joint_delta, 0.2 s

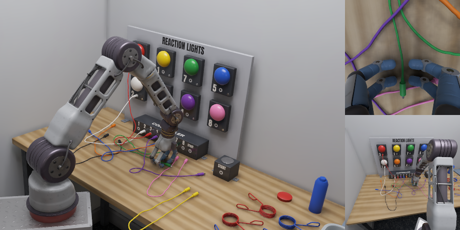R joints 62 34 109 13 37 -17, 587 -449 0, 11 7 -99, 57 -82 1, 22, tips 19 -19 131, 18 19 131, -18 19 130, -18 -19 130. Torso joints 301. Base. Camera -925 -73 893, 89 -24 -39, -23 -97 8

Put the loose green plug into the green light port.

R500500500500499500492t500505500i500495500m500495500r500505500 B500500500
